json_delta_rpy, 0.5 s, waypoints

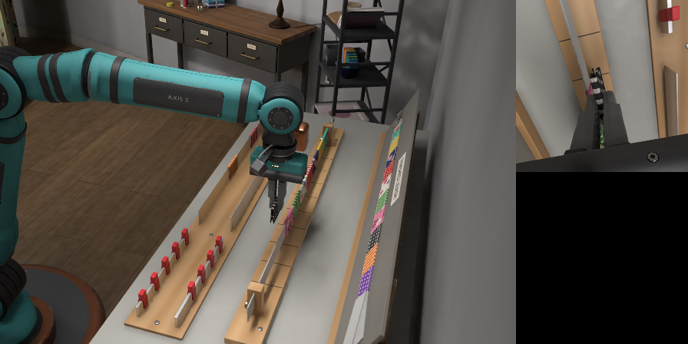R 679 368 120, 0 0 -100, -94 -33 0, 6. Camera 1203 -444 799, -49 69 -53, 81 59 2

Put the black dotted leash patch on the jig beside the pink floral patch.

{"arm": {"position": {"x": 29.6, "y": -22.5, "z": -14.3}, "rotation": {"roll": -0.1, "pitch": -0.3, "yaw": -0.1}, "grip": 0.00}}
